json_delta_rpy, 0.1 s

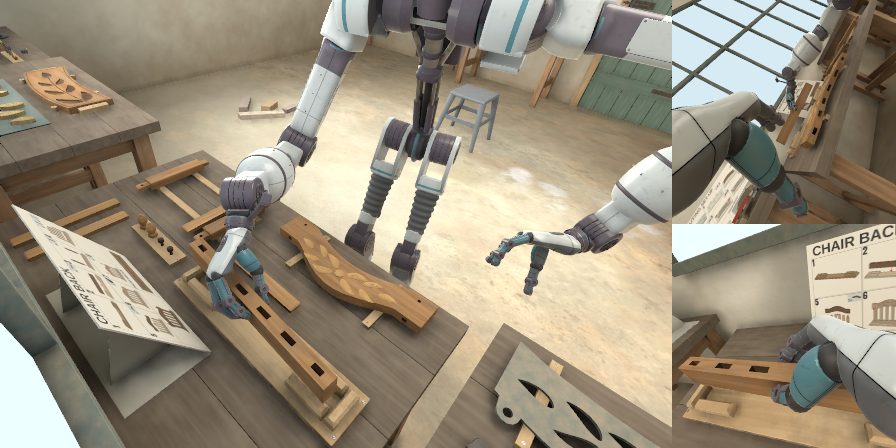R 736 -73 822, 17 69 -70, 96 -27 -3, 27, tips 23 33 153, 34 81 155, 9 81 154. L 299 412 806, 73 -24 -64, -26 78 -58, 119, tips 21 14 152, 33 -129 154, 9 -130 154. Base. Camera 1083 277 1465, -69 -33 -65, -49 87 7

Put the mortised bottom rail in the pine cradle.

{"right": {"position": {"x": 0.9, "y": 1.2, "z": -6.2}, "grip": 0.10}}
